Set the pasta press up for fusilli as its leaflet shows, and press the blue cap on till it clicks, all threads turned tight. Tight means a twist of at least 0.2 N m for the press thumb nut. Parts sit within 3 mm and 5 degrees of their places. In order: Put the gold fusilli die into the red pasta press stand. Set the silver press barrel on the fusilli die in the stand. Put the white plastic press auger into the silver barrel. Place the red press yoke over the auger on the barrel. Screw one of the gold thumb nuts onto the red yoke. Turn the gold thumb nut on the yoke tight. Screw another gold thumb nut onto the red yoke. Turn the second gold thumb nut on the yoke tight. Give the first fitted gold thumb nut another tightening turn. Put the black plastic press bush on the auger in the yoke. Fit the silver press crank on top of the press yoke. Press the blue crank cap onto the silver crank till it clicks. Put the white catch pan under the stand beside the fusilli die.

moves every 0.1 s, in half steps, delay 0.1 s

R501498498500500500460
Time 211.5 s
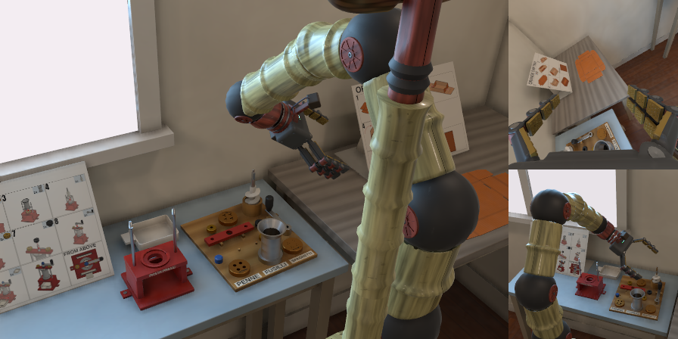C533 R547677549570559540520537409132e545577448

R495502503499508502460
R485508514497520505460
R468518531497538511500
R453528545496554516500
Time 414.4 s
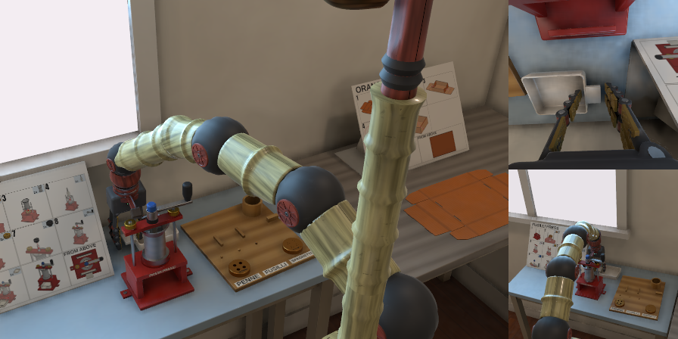C533 R420769576492599515413500450050e490649498

hold
hold
R501496498498500500460
R501496498498500500460
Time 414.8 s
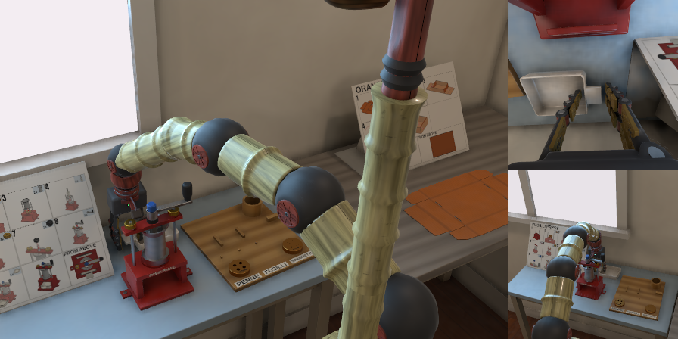C533 R420769576492598515413500450050e490649499

R504496499500500500460
hold
R504496499500500500460
R502496500500500500460
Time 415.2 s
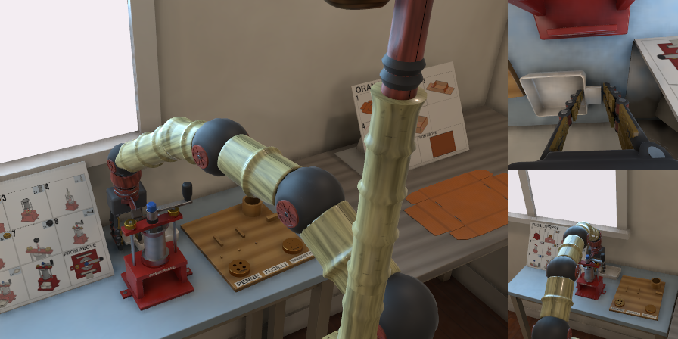C533 R420769576492599515413500450036e490649499

R502496500
hold
hold
hold
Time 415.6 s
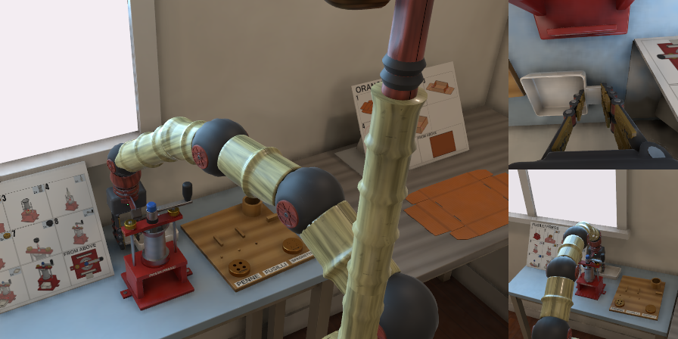C533 R420769576492599515413500450032e490649499

R503488497
R505478497
R507460494
R508442492
R509416487
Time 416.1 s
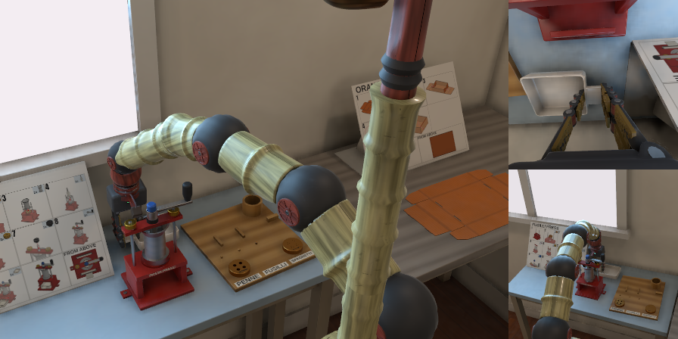C533 R420764575491599515413500450032e491643497

R512402481
R515388476
R519382470500498498500
R520378466500492500500
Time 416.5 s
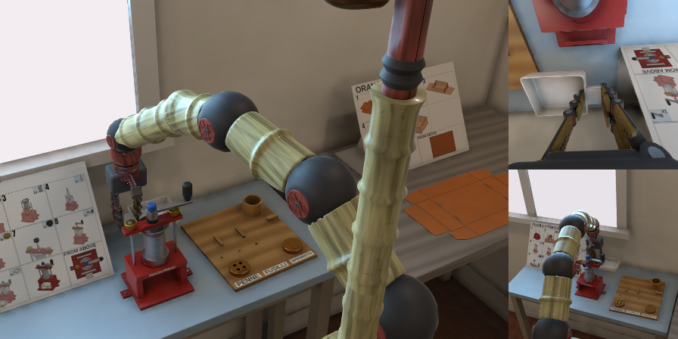C533 R422747571491598515413500450032e494631493

R523382461498484499500
R528386454498476499500
R530390447498468499500
R534394440500464498500
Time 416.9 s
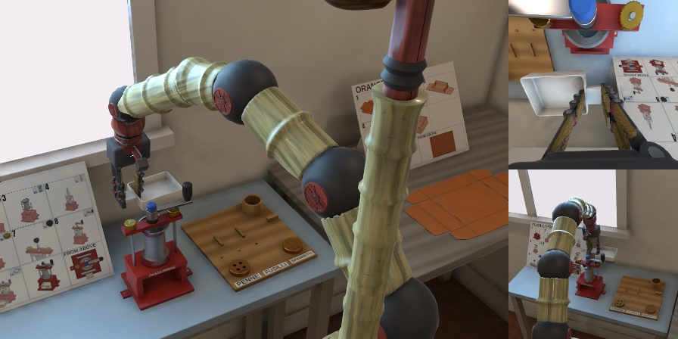C533 R427720562489598514421499439032e505607481

R539400433500462498500
R545410423498462499500
R547420416498460499500
R552434411498460499500
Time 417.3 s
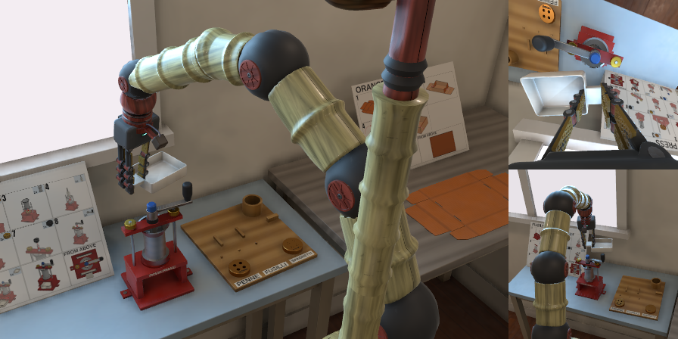C533 R434703549486598511438500422032e513594472

R556446403498460499500
R559466399497460497500
R563484398497462497500
R564510400498462499500
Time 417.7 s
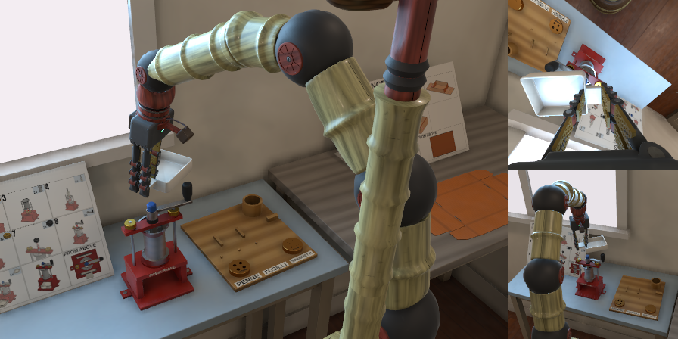C533 R447692527483598506466500406032e529580453

R562530402498460499500
R560552411500460498500
R554568420500462498500
R549586434498462499500
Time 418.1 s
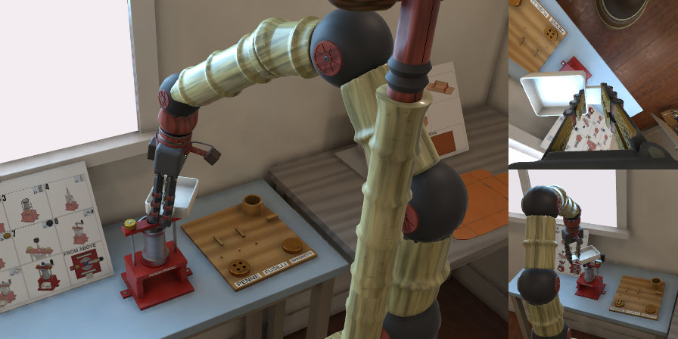C533 R459700507483598502493501400032e537577445

R542596446498462500500
R537604460498462500500
R532608471500462500500
R524612482500462500500
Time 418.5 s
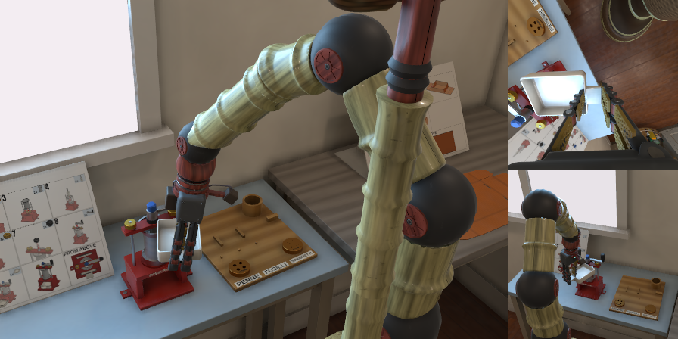C533 R466719497483598496518499402032e535580447

R520614489500462500500
R513614501502468501500
R507612511502474501500
R500598516502482501500
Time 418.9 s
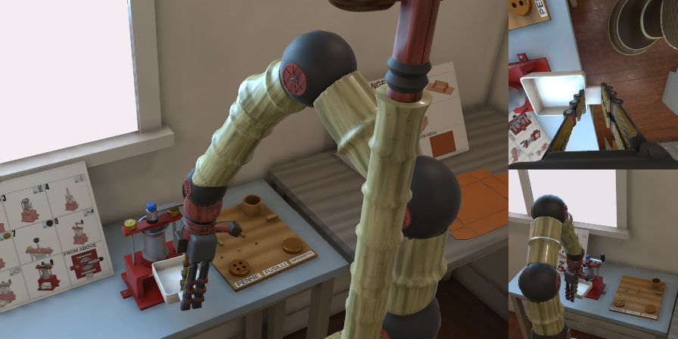C533 R470744495485599492544499410032e525591458

R497580521
R495550520502498501500
R495526514
R498508507
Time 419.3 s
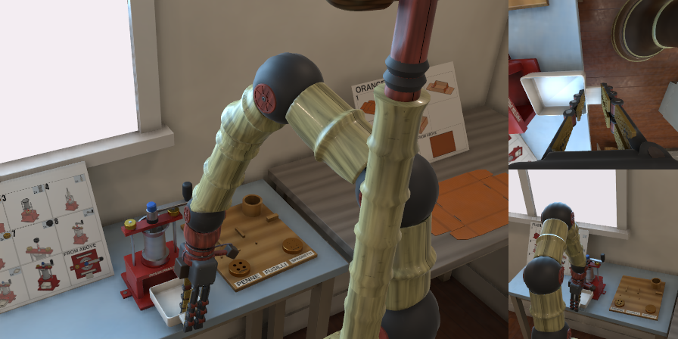C533 R469763499486599491552499414032e516604468

hold
R500496502500500502500
hold
hold
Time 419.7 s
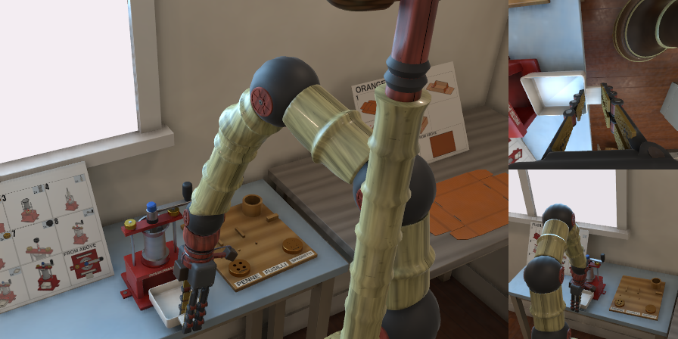C533 R468764500486599491551500414032e516605469

hold
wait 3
R502498501
R501500506502500501500
R498502509
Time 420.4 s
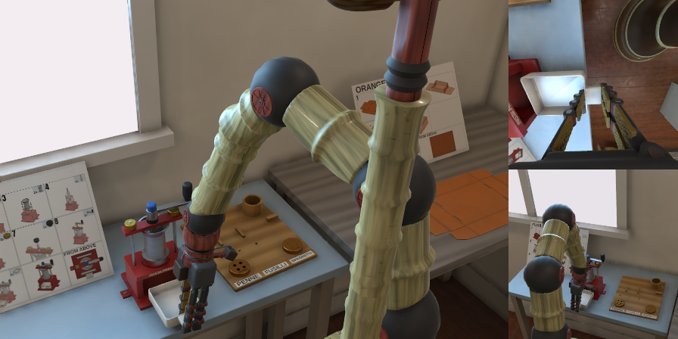C533 R468764500485599491551500414032e516605469

R498502509
R498500507
R496498509502500501500
R496496509
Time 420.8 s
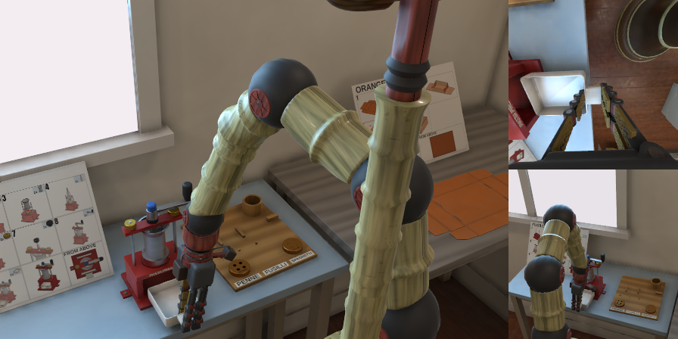C533 R467765502485599492551501414032e515607470

R496498509
R496498509
R497498511
R498496509
